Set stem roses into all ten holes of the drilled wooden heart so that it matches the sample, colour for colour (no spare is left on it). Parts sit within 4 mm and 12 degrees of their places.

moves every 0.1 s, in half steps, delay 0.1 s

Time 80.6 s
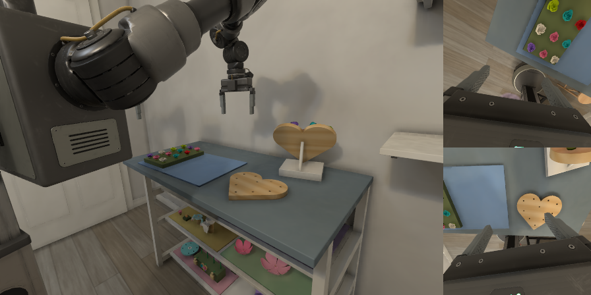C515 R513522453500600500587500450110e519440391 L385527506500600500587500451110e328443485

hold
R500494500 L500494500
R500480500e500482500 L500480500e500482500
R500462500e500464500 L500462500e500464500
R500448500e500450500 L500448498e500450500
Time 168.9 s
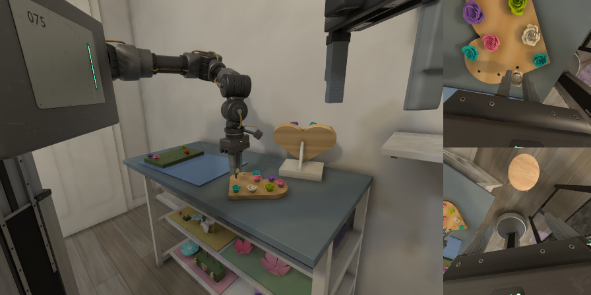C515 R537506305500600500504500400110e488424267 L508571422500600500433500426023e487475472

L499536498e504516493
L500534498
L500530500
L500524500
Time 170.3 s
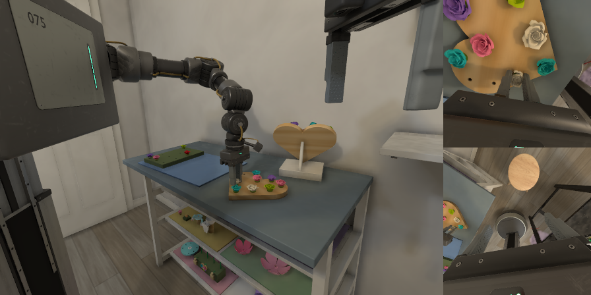C515 R537506305500600500505500400110e488424267 L508581421500600500433500426032e488481470

hold
L500498500
L500494500
L500484500
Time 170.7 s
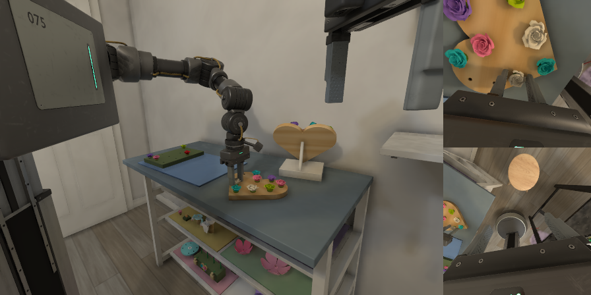C515 R537506305500600500504500400110e488424267 L508580421500600500433500426038e488481470

L500470500
L491460510
L477458529
L458464556500498500500
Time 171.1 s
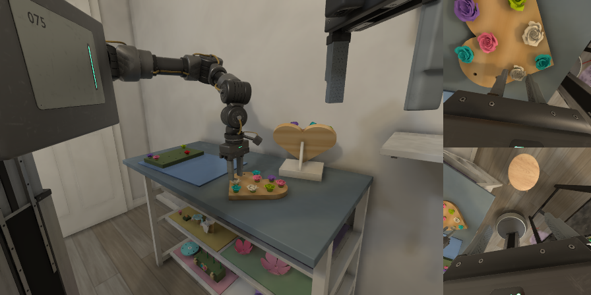C515 R537506305500600500504500400110e488424267 L506573424500600500433500426038e486476474

L442472581
Re502500500 L429478594500496500500e428480590
L424484595e418482590
L421488593500496502500
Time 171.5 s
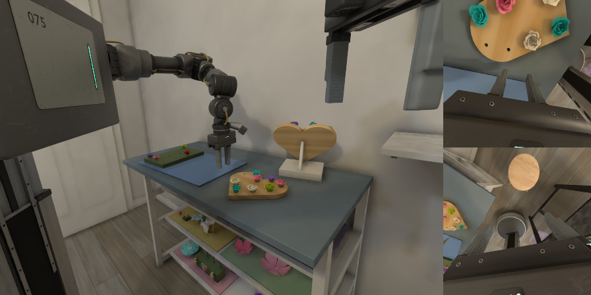C515 R537505305500600500505500400110e488424267 L493568441501600500435500424038e472472491

L418490590
L416492589502496500500
L412494588
L411496584500496500500
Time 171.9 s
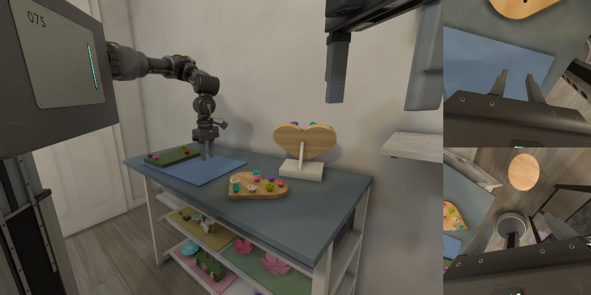C515 R537506305500600500504500400110e488424267 L477567459500600500436500423038e450472507

L405496581
L402498578500496500500
L403498572
L400500569501496502500
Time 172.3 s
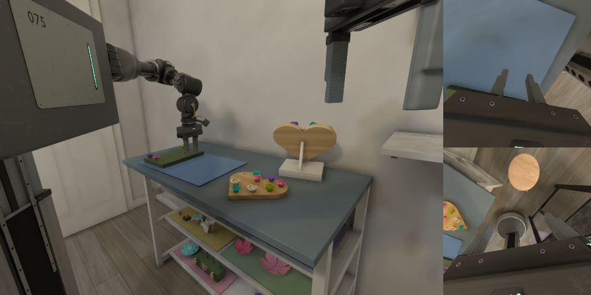C515 R537506305500600500505500400110e488424267 L457566474501600500438500421038e420475517

L397500564
L395502562500498500500
L392504559500496500500e342494484
L388506558e354468472
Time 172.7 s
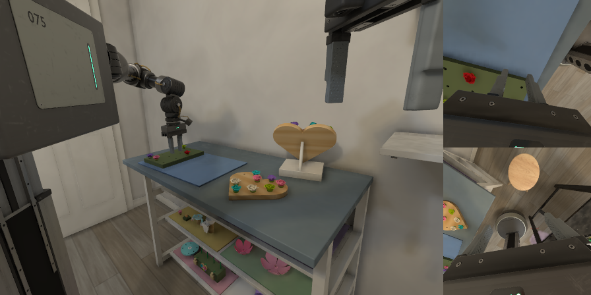C515 R537506305500600500505500400110e488424267 L436567487500600499440500420038e388477516

L388504556502496500500e371456464
L400506549
L413508539
L443512526
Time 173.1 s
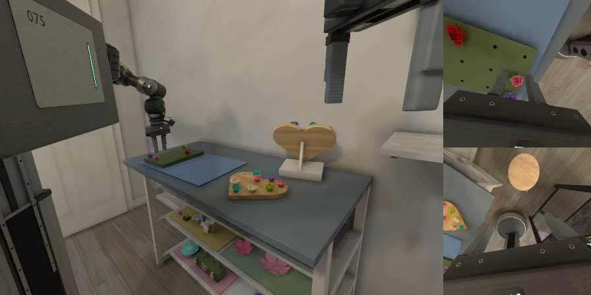C515 R537506305500600500504500400110e488424267 L416568497500600500441500419038e364470508

L473520512
L493520504
L502514500
L502506499
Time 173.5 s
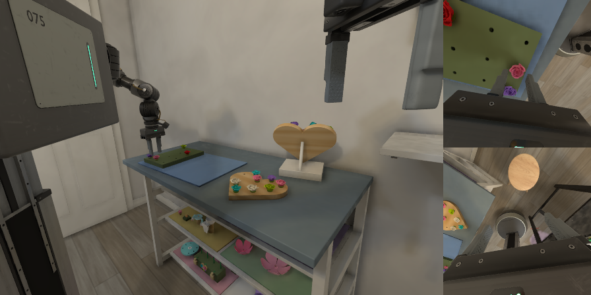C515 R537506305500600500504500400110e488424267 L412572498500600500441500419038e361470506

hold
hold
hold
L502500500
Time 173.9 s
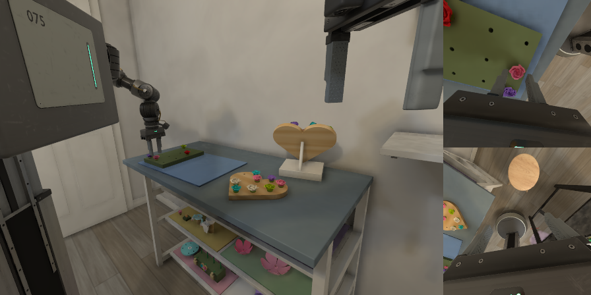C515 R537506305500600500504500400110e488424267 L412572498500600500441500419038e361471507

hold
hold
L500512498
L500526498
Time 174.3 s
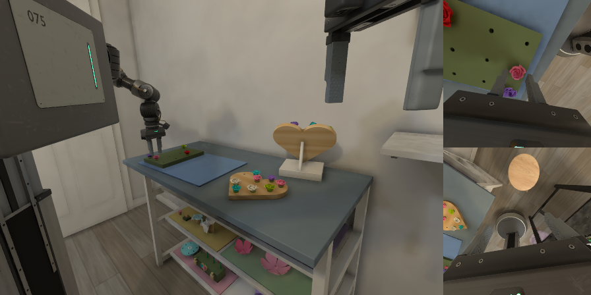C515 R537506305500600500505500400110e488424267 L413572498500600500441500419038e362471507

L502530500
L501526502500500500484e505516505
L500518500
L499510498
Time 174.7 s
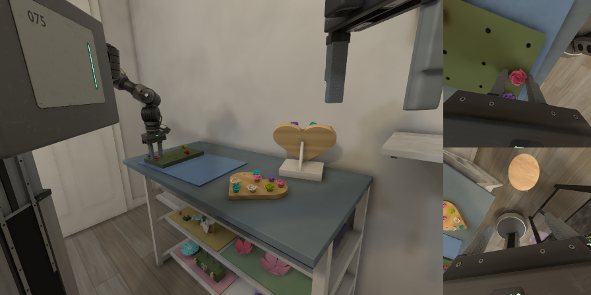C515 R537506305500600500505500400110e488424267 L413578498500600500441500419030e363474508

hold
L500504500
hold
hold
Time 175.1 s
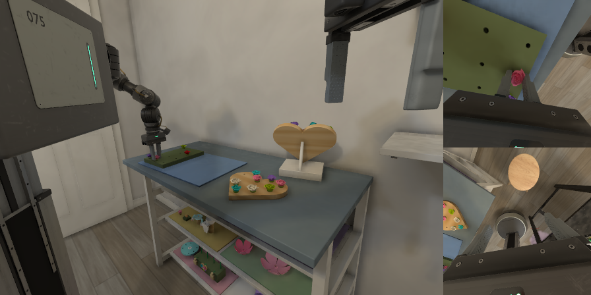C515 R537506305500600500505500400110e488424267 L413578498500600500441500419023e364474508

hold
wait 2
L500496500
L500488500
L500470500
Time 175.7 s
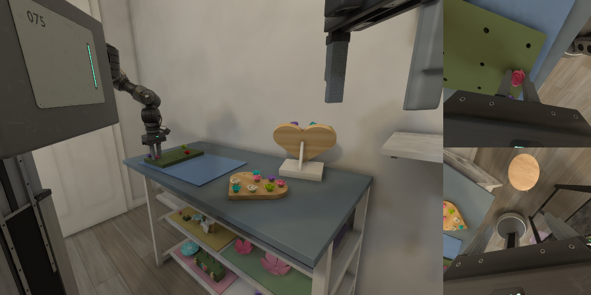C515 R537506305500600500504500400110e488424267 L413578498500600500441500419023e363473508

L503454497
L519450488
L544454479
L573464468500502500500
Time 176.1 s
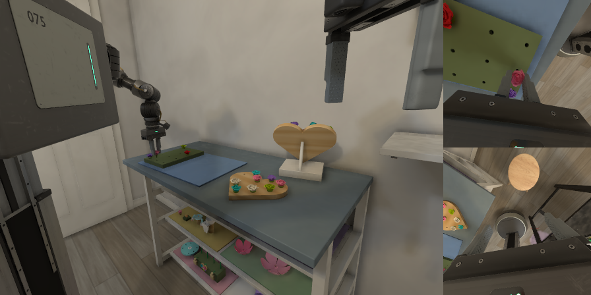C515 R537505305500600500504500400110e488424267 L415569497500600500441500419023e365470509

L592474460500504500500
L600484451
L601488447500504502500
L601492447
